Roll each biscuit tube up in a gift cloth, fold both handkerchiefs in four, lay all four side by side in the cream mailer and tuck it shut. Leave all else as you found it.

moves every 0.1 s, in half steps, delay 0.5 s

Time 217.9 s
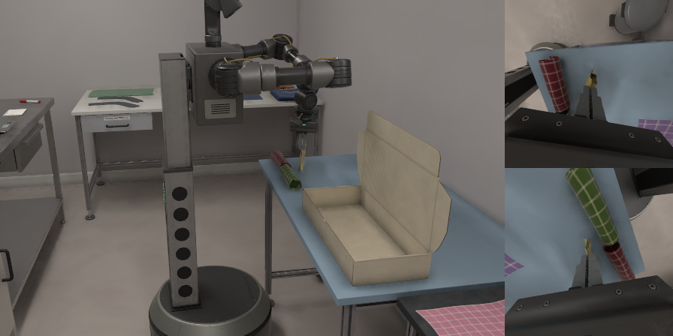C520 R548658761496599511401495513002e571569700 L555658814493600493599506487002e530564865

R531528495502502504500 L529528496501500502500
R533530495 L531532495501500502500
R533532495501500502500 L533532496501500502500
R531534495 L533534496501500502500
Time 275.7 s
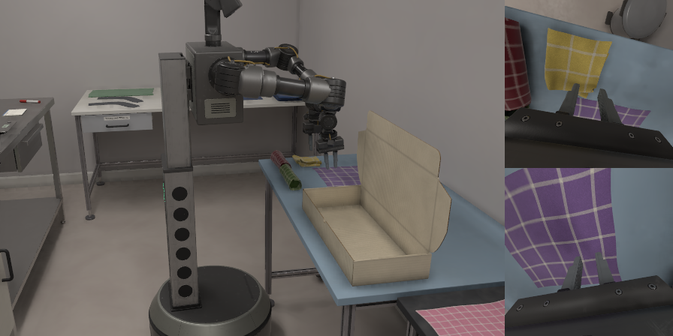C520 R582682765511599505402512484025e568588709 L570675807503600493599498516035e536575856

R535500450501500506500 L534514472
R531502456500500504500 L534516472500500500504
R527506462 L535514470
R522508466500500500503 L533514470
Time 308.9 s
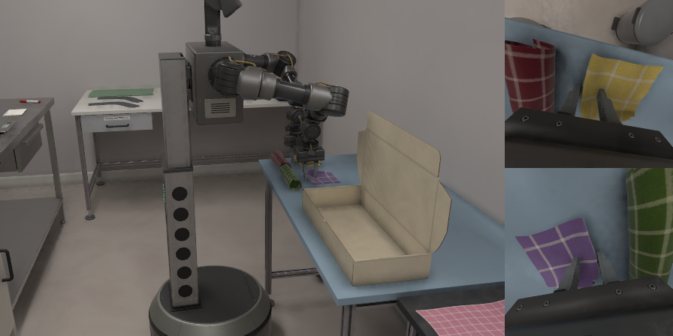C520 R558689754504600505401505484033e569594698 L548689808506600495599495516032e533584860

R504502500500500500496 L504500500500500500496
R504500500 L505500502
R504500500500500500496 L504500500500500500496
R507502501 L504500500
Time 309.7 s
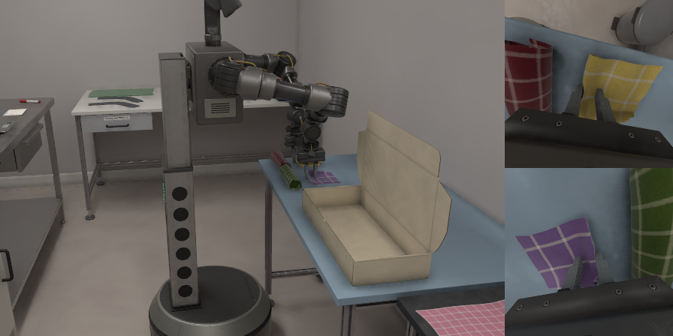C520 R558690755504600506401505484021e569594698 L549690808506600495599495516020e533584860

hold
R500502500500500500497 L502502499500500500496
R503502501500500500496 L504502500
R504502500500500500497 L504500500500500500497
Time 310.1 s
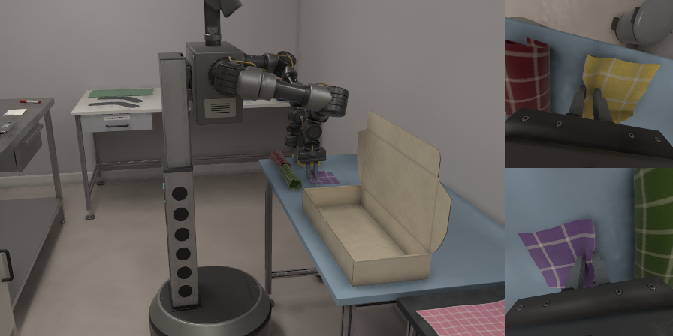C520 R559690755505600506401505484015e569594698 L550690808506600495599495516016e533584860

R504502500 L504500500
R504502500500500500497 L504502500500500500497
R504502500500500500506 L504502500
R504502500500500500497 L504500500500500500497
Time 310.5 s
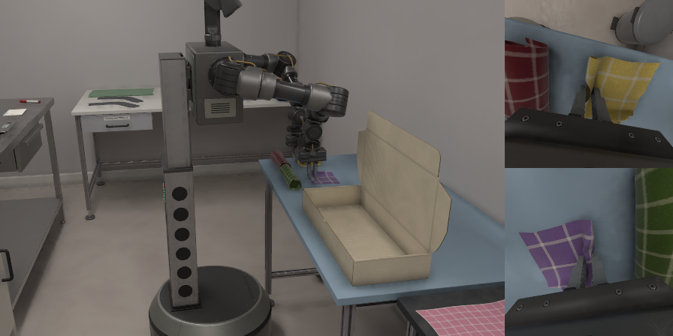C520 R560690755505600506401506484012e569594698 L550690808506600495599495516012e533584860

R504502500
R504502500
L502502499500500500506
hold
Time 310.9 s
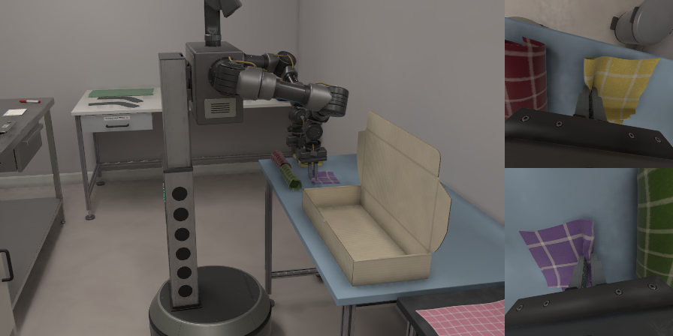C520 R560690755505600506401506484007e569594698 L551690809506600495599495516003e533584859

hold
hold
hold
hold
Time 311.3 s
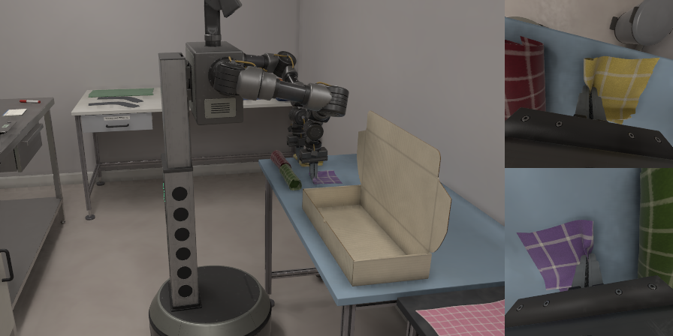C520 R561690755505600506401506484003e569594698 L551690809506600495599495516003e533584859

hold
R500498500 L501496502
R502492499 L503492501
R503484501 L503484501
R503478501 L502476499
R503472501 L503468501e503472501
R503468501 L504464500e503468501
R504460500501498497500 L506456499501498497500e502462504
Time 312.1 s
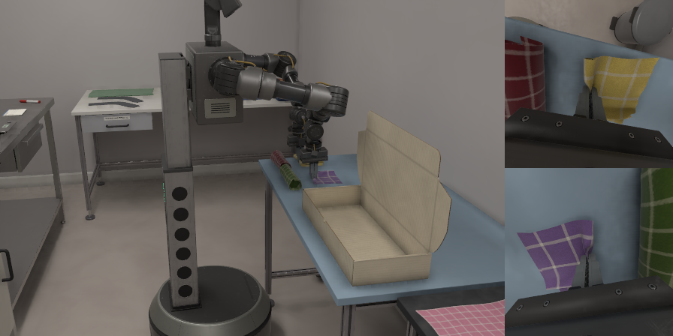C520 R561689755505600506401506484003e569594698 L552689809506600495599495516003e533584859

R507452501502498495500 L510448498499496494500
R509448500501496493500 L511444500500496491500
R510444502501496493500e507450497 L511440500500496491500
R510440502503496492500 L512438497500496491500
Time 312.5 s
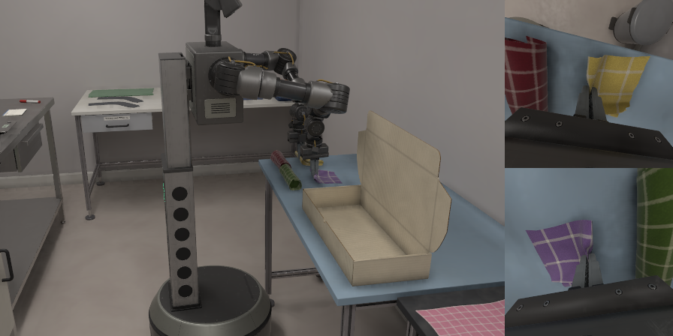C520 R562684755505600506401506484003e570590697 L552683809506600495599495516003e533579860

R510440502502496490500e504440500 L512440497500498491500
R509440500502496490500e502432506 L509440492499498492500
R509438500501496493500e500432504 L507438486499498494500
R506436498500498496500e498440496 L503438477
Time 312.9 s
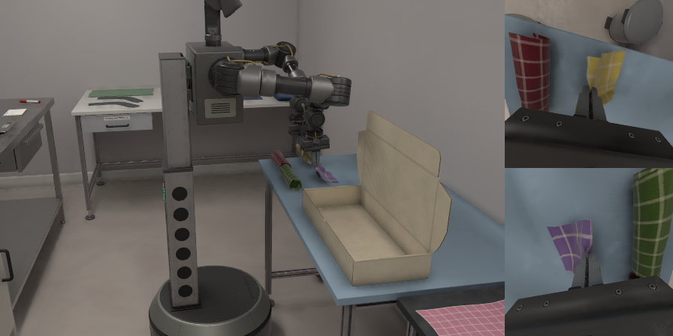C520 R564674755509599507402510481003e571582696 L554672809512599496598489519003e533571862

R502430495e496432495 L504434468
R499430492e492422492 L501436462
R499430492e490424491 L501436462
R499434492500500500500e489436485 L499438463
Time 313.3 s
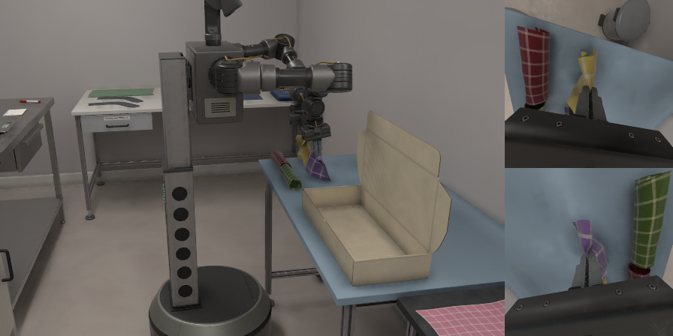C520 R565662756515598509404517479003e572569697 L556660807517598496597484521003e532562862

R499436494e490448482 L500440465
R499450494 L500454474
R500466496 L501470482
R499484498 L500486491
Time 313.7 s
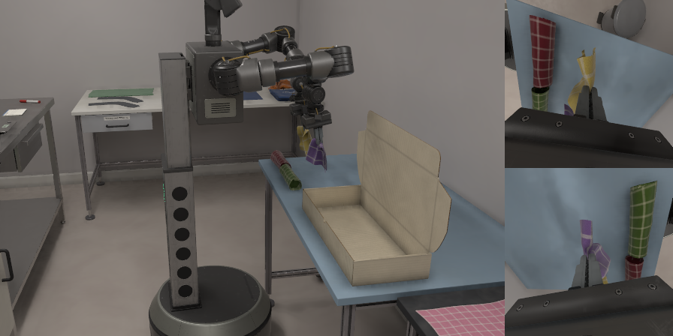C520 R566649755516598509404518479003e571558696 L557648801518598496596484521003e533554858

hold
hold
hold
hold
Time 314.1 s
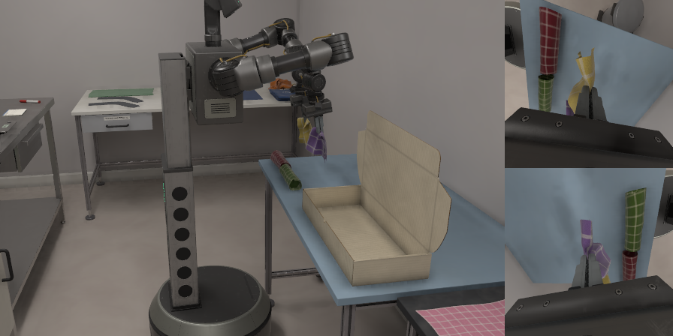C520 R566637753516598510404518479003e569547692 L557637795518598496596484521003e533544852

hold
hold
hold
hold
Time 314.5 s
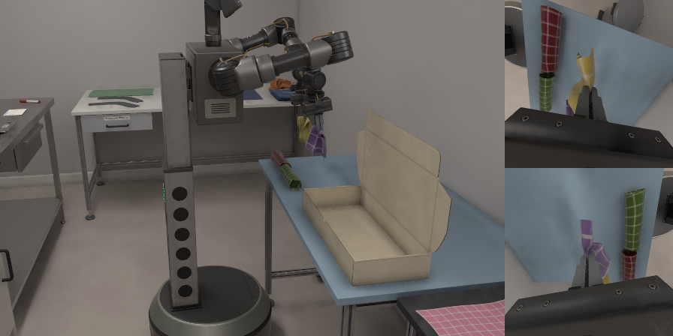C520 R566636753516598509404518479003e568546692 L557637794517598496596484521003e533544852

hold
hold
hold
hold
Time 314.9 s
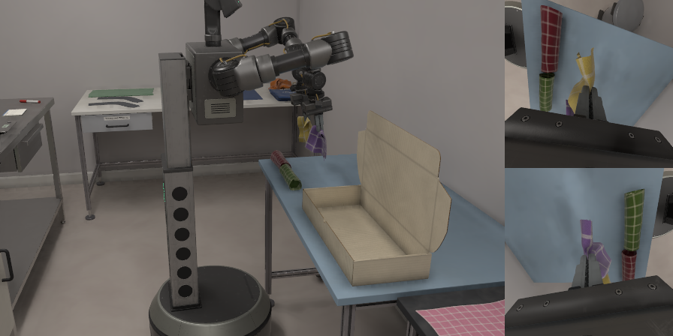C520 R566636753516598509404518479003e568546692 L557637794517598496596484521003e533544852

hold
hold
hold
hold
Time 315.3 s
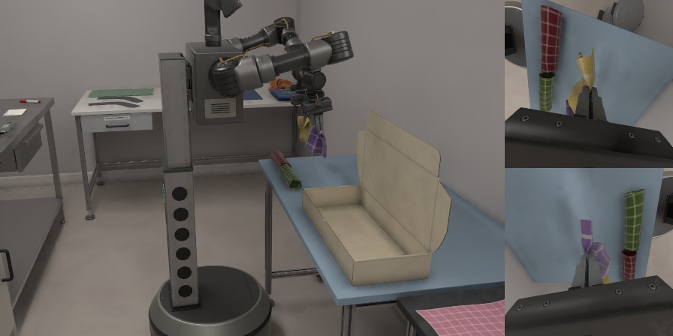C520 R565636753516598509404518479003e568546692 L557637794517598496596484521003e533544852

hold
hold
hold
hold
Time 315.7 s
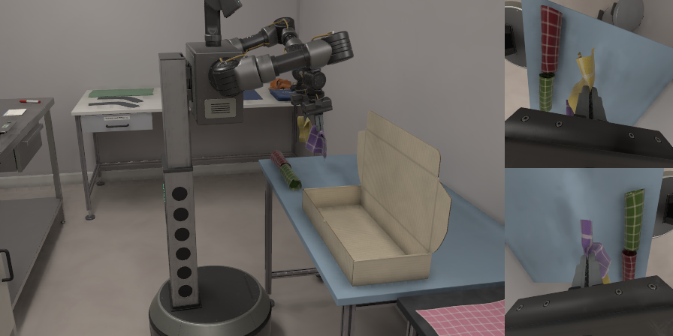C520 R565636753516598509404518479003e568546692 L557637794517598496596484521003e533544852

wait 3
B500500498
B500500493
B500500486
B500500480
B500500474
B500500467
R499500498 L499498498 B500500461
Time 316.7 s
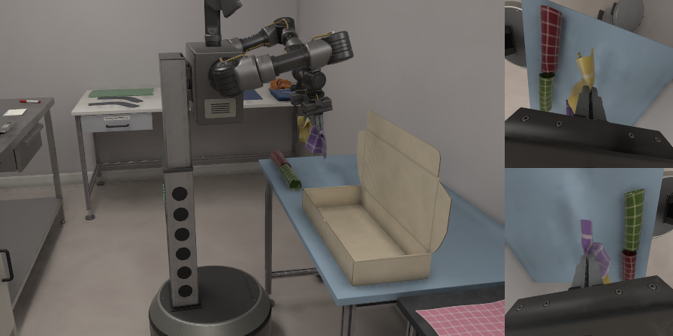C520 R565636753516598509404518479003e568546692 L557637794517598496597484521003e533544851

B500500456
B500500452
L499500498 B500500445
R499500498 B500500441
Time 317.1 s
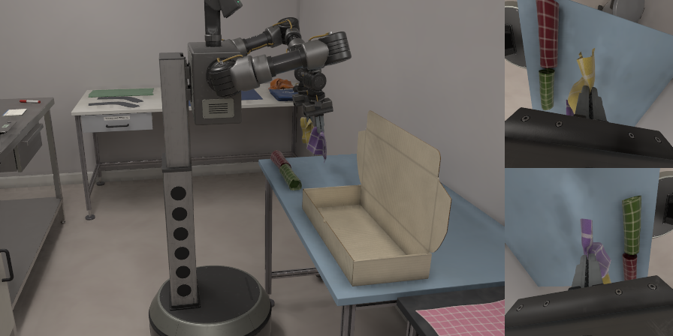C520 R565636745517598508403518486003e563546682 L560637786517598495598484514003e541544844

B500500437
L499500498 B500500434
L499500498 B500500428
R497498499 B500500424
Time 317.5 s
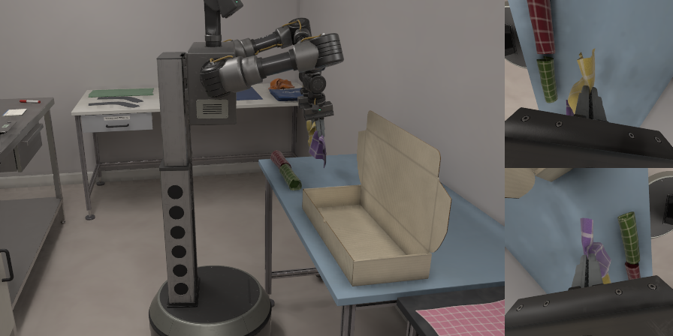C520 R564636730518598506402518498003e555546670 L563637772516598493599484502003e551544833

B500500423
B500500420
B500500418
B500500418
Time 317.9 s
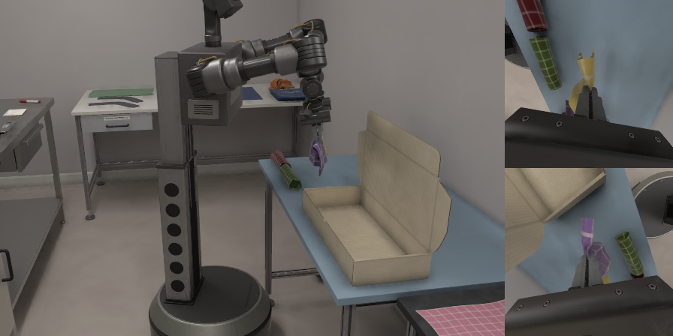C520 R558637708518598503403518516003e538546651 L566637750515598490597484483003e565544812

B500500417
B500500417
B500500415
B500500417
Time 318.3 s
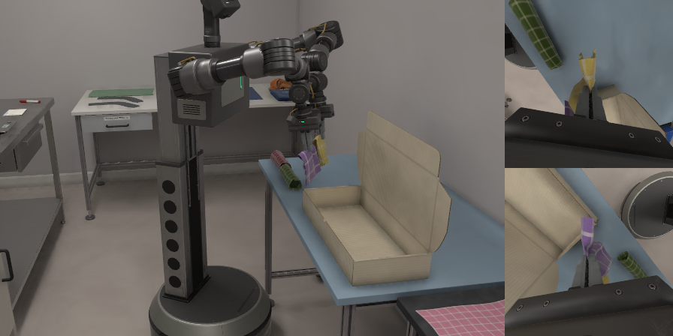C520 R545636683518598498410518539003e512546631 L562637721512598487591484461003e576544781

B500500418
B500500420
B500500421
B500500424
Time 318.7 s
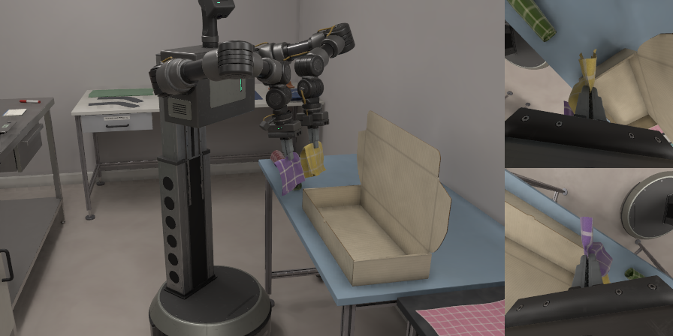C520 R525636660517598494422518561003e480546618 L551637693508598484578484439003e580544747

R500500500 B500500426
B500500430
B500500434
L501498502498500501500 B500500438
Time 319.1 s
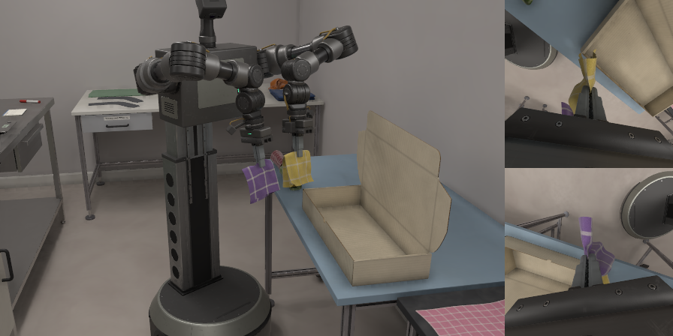C520 R497636641515598489442518580003e439546614 L531637665503598482558484420003e573544706

B500500444
B500500449
B500500454
R503500501 B500500458
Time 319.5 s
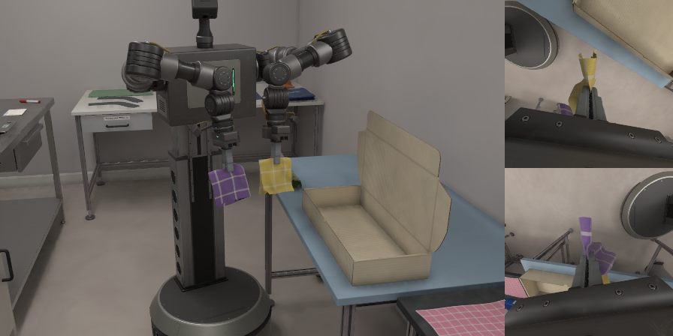C520 R475637633513598486459518589003e416546617 L513637650500598482541484410003e564544686

B500500464
B500500470
L503500501 B500500476
R503498501 B500500483
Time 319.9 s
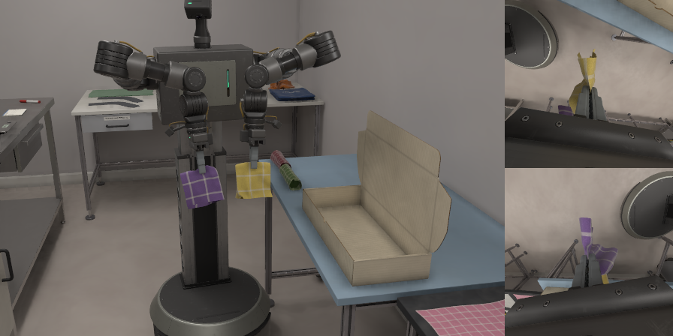C520 R454637630510598484475518595003e393546625 L495637640496598482524483404003e552544666

B500500490
L503500501 B500500495
B503500499
B509500500
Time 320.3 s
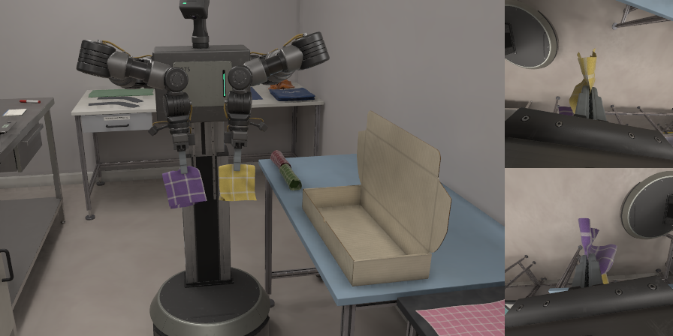C520 R439637630508598483487518598003e378546633 L481637635494598482512483402003e540544653

B517500501
B524500501
B530500501
B536500500
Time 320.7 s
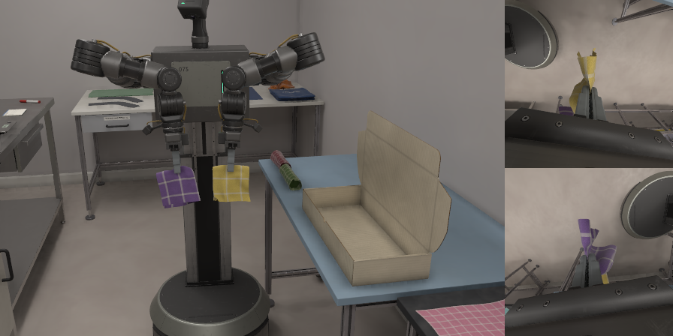C520 R436636630508598483490518598003e376546634 L478637634493598483510483402003e538544651

B543500500
B548500500
R501502497 B553500500
B557500500
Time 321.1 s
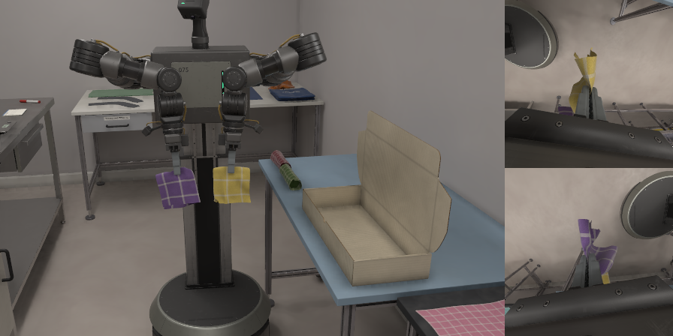C520 R437636624508598483490518598003e376546627 L479636628493598482510483402003e539544644

B562500500
B565500501
B567500501
B569500500
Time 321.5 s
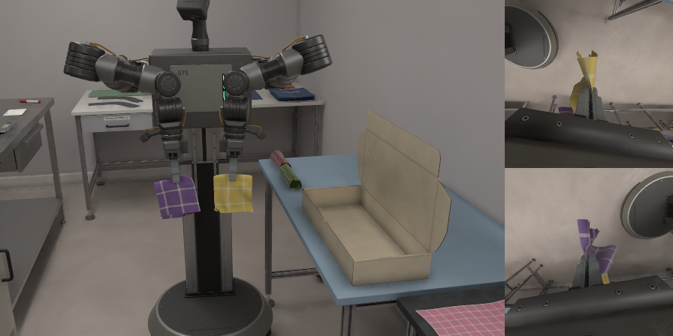C520 R439636606507598483490518598003e378546609 L481636610493598482510483402003e541544626

B570500500
B570500500
B569500500
B569500500
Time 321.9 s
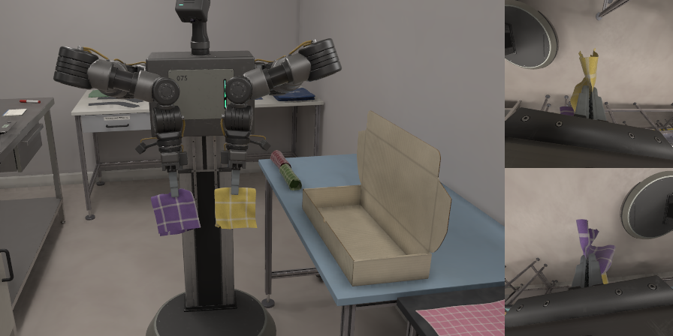C520 R442636578507598483490518598003e381546582 L484637583493598483510483402003e544544600

B567500501
B564500501
B561500500
B557500500
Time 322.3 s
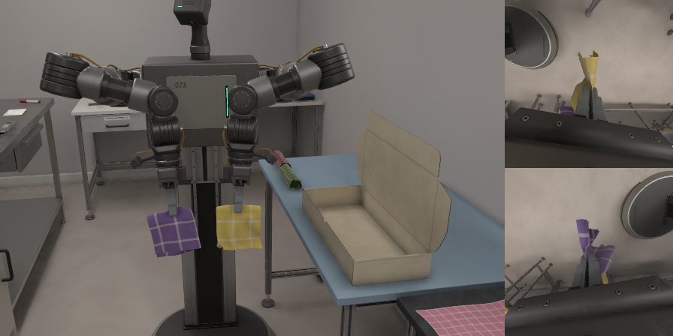C520 R445637548507598483490518598003e384546552 L487637552493598483510483402003e547544569

B552500500
B546500500
B541500500
B535500500
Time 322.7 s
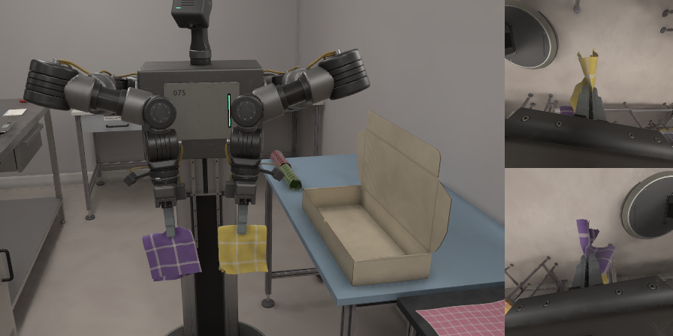C520 R449637515507598483490518598003e388546516 L491637519493598483510483402003e551544533

B529500500
B522500500
B515500500
B508500500
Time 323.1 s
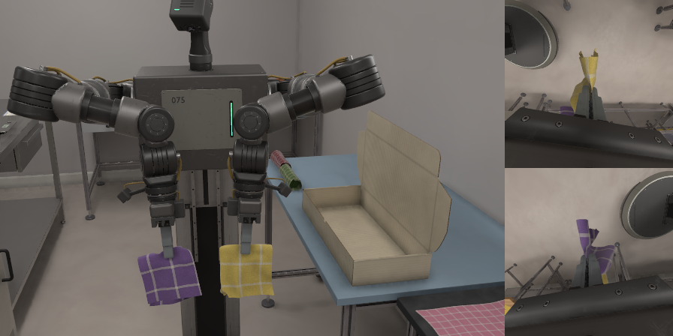C520 R451637495507598483490518598003e390546499 L493637499493598483510483402003e553544517

B502500502
B500500506
B500500512
B500500519
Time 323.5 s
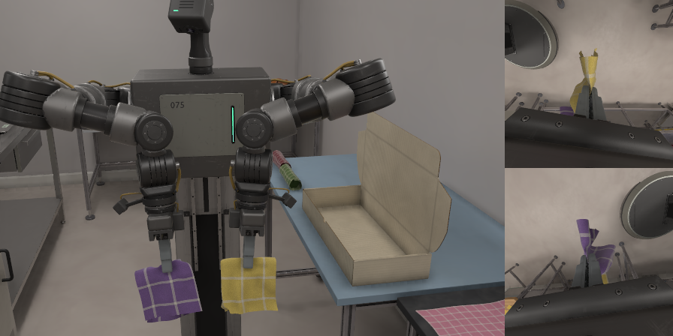C520 R452637482507598483490517598003e391546486 L494637486493598483510484402003e554544504

B499500526
L503500501 B500500532
R503498503 L503498503500498500500 B500500538
B500500543
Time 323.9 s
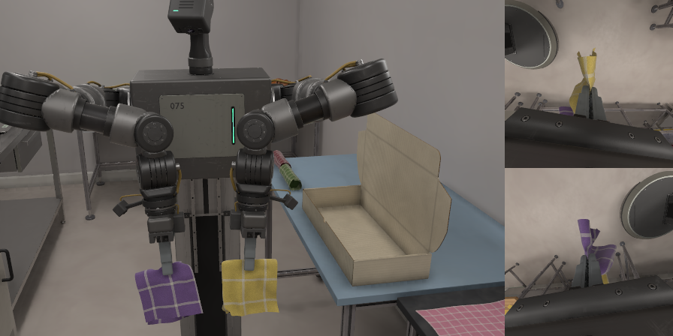C520 R453636480508598483489518598003e393546483 L495637485494598483511483402003e555544502

B500500549
B500500555
B500500560
B500500563
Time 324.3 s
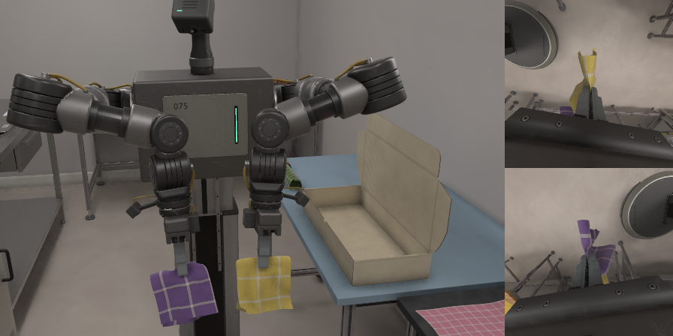C520 R462637480509598484482518597003e401546479 L504637487495598482518483403003e562544510

L501500502 B500500567
B500500571
B500500575
L501500502 B500500577
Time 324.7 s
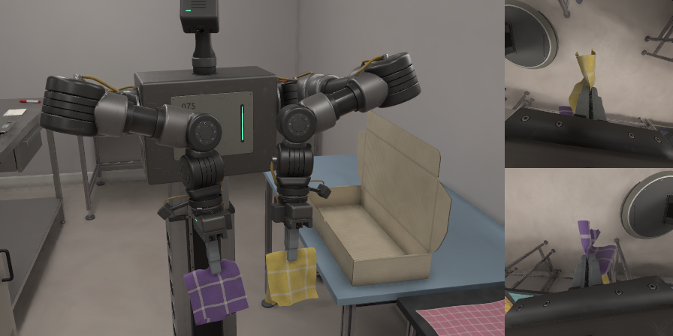C520 R483637482512598485465518592003e426546469 L522637496498598482535483408003e578544531

B500500579
R501500502 B500500581
B500500583
B500500583
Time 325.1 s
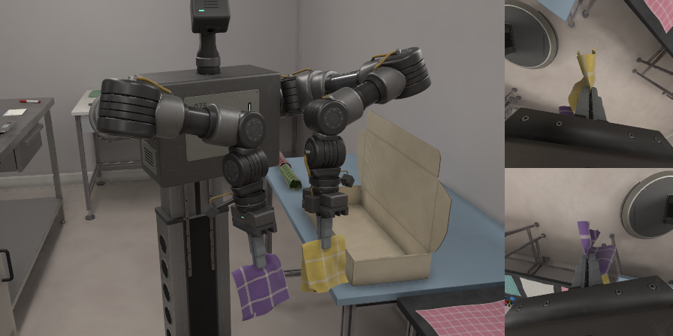C520 R507636489514598488447518583003e455546465 L543637512502598482554483417003e590544558

B500500584
B500500583
B500500583
B500500582
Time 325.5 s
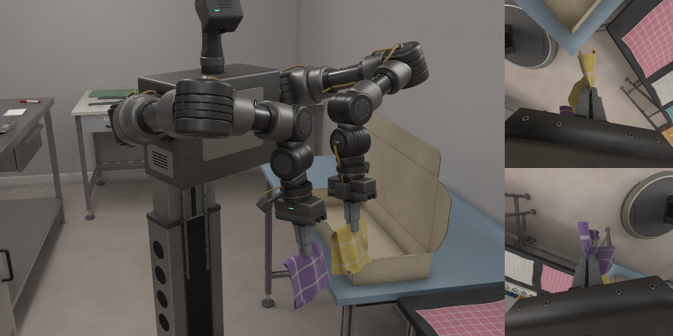C520 R530637501517598492430518570003e480546466 L560637531506598483570483431003e595544582

B500500579
B500500578
B500500574
B500500572
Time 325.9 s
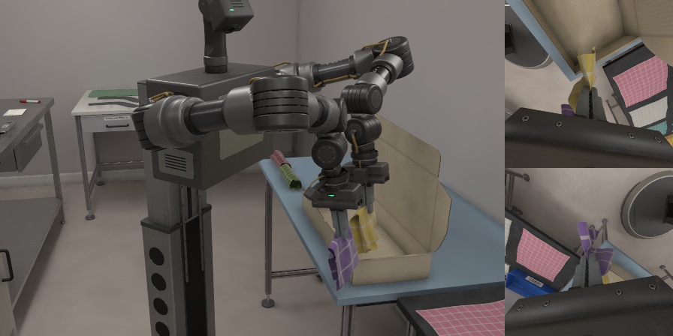C520 R555637525518598497413518547003e522546479 L575637562511598485587483454003e594544625

B500500567
B500500563
B500500558
R499498498 B500500553
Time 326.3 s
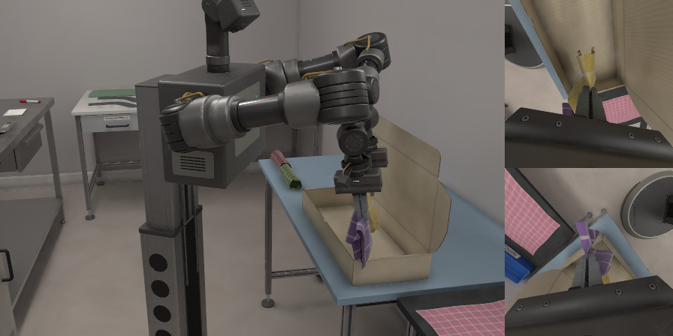C520 R569637546518598500405518527003e542546492 L581637587514598488595483473003e587544649

B500500548
B500500543
R499500498 B500500537
L499500498 B500500531
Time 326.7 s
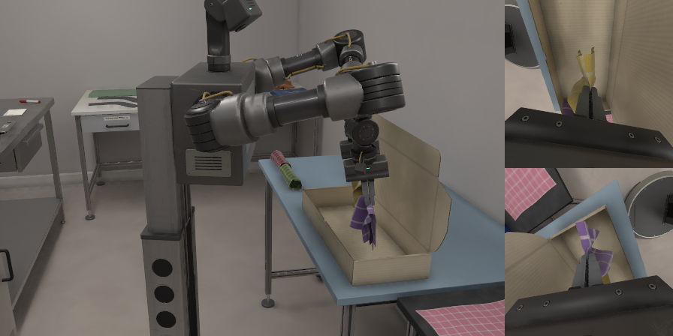C520 R578637573518598505402518505003e567546515 L580637615516598491599483496003e570544679

B500500524
B500500518
R498500496 L500498496 B500500512
hold
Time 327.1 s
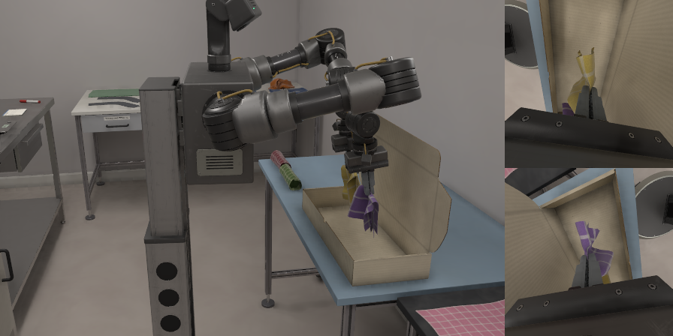C520 R581636589517598507402518491003e577546530 L577637631517598494598483510003e559544693

hold
hold
B500500500
hold
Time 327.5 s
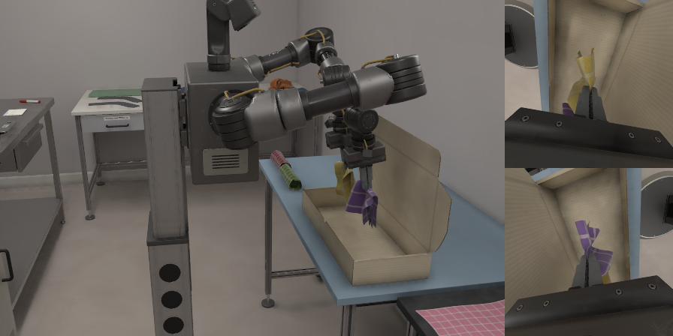C520 R581636598517598508403518484003e581546537 L574637639518598495597483517003e553544698

hold
hold
hold
hold
